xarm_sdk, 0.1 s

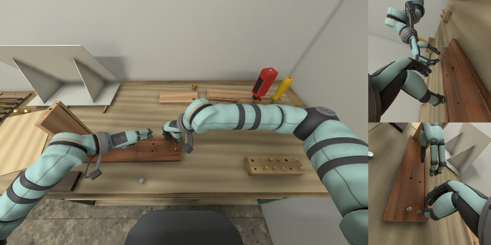R 413 43 58, 0 0 -100, 50 87 0, 17, tips 12 25 104, 18 55 105, 4 54 105. L 403 157 74, 50 -18 -85, -26 90 -35, 61, tips 13 -2 104, 18 -76 105, 4 -76 105. Base. Head 0 42. Camera 161 0 480, 62 0 -79, 0 -100 0
right.set_servo_cartesian([413.4, 43.2, 57.6, -180.0, 0.0, 150.3])
right.set_gripper_position(179)
right.move_thumb(12.5, 24.7, 104.3)
right.move_index(17.9, 54.6, 104.8)
right.move_middle(3.5, 54.1, 105.4)
left.set_servo_cartesian([403.3, 156.9, 73.9, -157.6, 23.7, -154.5])
left.set_gripper_position(648)
left.move_thumb(12.8, -2.2, 104.4)
left.move_index(17.8, -76.3, 105.3)
left.move_middle(3.5, -76.2, 105.3)
base.move(0.0, 0.0, 0.0)
head.move(-0.1, 42.0)

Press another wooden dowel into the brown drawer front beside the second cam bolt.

right.set_servo_cartesian([414.2, 43.2, 47.7, -180.2, -0.1, 150.3])
right.set_gripper_position(167)
right.move_thumb(14.2, 26.1, 105.0)
right.move_index(17.9, 54.9, 104.8)
right.move_middle(3.6, 54.2, 105.2)
left.set_servo_cartesian([404.5, 157.4, 73.7, -157.6, 23.6, -154.5])
left.set_gripper_position(647)
left.move_thumb(12.6, -2.2, 104.4)
left.move_index(17.5, -76.2, 105.3)
left.move_middle(3.8, -76.2, 105.6)
